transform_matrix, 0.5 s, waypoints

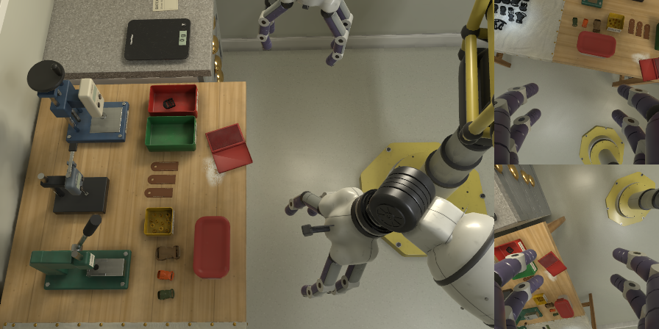R 637 83 324, 5 13 -99, -99 13 -4, 151, tips 29 -92 234, 29 85 234, -29 85 234, -29 -84 234. L 548 602 262, 36 7 -93, 32 -95 5, 160, tips 29 95 237, 29 -90 238, -29 -90 238, -29 90 238. Camera 611 877 1340, 10 -39 -92, -99 -16 -4
right matrix: -0.127 -0.990 0.054 0.637 -0.983 0.133 0.128 0.083 -0.134 -0.037 -0.990 0.324; gripper: 0.151; thumb: 0.029 -0.092 0.234; index: 0.029 0.085 0.234; middle: -0.029 0.085 0.234; ring: -0.029 -0.084 0.234
left matrix: 0.878 0.320 0.357 0.548 0.314 -0.946 0.075 0.602 0.362 0.047 -0.931 0.262; gripper: 0.160; thumb: 0.029 0.095 0.237; index: 0.029 -0.090 0.238; middle: -0.029 -0.090 0.238; ring: -0.029 0.090 0.238

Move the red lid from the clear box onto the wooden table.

right matrix: 0.643 -0.753 0.138 0.695 -0.758 -0.600 0.255 0.157 -0.109 -0.269 -0.957 0.295; gripper: 0.122; thumb: 0.029 -0.074 0.234; index: 0.029 0.072 0.234; middle: -0.029 0.072 0.234; ring: -0.029 -0.072 0.234
left matrix: 0.722 0.195 0.664 0.621 0.189 -0.979 0.081 0.600 0.665 0.067 -0.743 0.192; gripper: 0.186; thumb: 0.029 0.106 0.234; index: 0.029 -0.105 0.234; middle: -0.029 -0.105 0.234; ring: -0.029 0.105 0.234
